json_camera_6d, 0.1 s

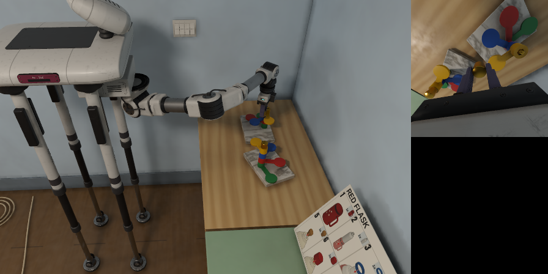R 277 -119 1562, -2 77 64, 42 -57 70, 29. Base. Camera 1124, 0 -76 -65
{"arm": {"position": [0.277, -0.119, 1.562], "rotation": [-0.907, -0.284, 0.311, 0.420, -0.574, 0.703], "gripper": 0.029}, "base": [0.000, 0.000, 0.000]}

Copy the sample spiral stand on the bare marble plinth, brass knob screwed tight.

{"arm": {"position": [0.307, -0.145, 1.592], "rotation": [-0.953, -0.201, 0.225, 0.301, -0.611, 0.732], "gripper": 0.000}, "base": [0.000, 0.000, 0.000]}
